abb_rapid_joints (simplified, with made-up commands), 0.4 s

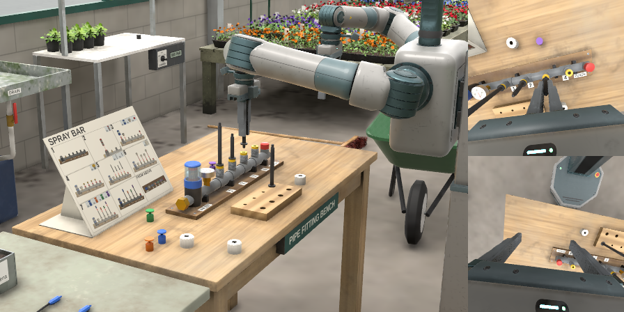R joints 107 59 -87 131 -73 97 -107, 440 -282 268, 0 0 -100, 0 100 0, 128. L joints 102 9 -106 82 104 -78 -118, 641 -23 164, 0 0 -100, -13 -99 0, 11. Torso joints 690. Base. Camera -354 2110 842, 41 -86 -31, -90 -44 0
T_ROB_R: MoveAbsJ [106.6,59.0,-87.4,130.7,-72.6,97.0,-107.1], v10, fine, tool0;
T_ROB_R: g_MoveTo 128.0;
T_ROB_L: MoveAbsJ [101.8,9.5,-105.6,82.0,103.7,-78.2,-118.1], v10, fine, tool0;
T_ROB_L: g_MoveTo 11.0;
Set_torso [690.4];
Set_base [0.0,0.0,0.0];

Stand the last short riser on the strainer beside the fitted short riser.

T_ROB_L: MoveAbsJ [100.4,9.4,-106.1,82.2,102.4,-77.2,-117.7], v40, fine, tool0;
T_ROB_L: g_MoveTo 0.0;
Set_base [-0.2,0.2,0.0];
